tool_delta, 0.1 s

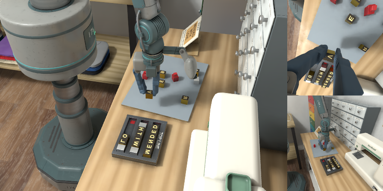R 16 739 777, 1 100 0, 99 -1 -13, 23. Camera 1581, -2 70 71, 100 2 0

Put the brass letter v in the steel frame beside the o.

R434473499500499507477
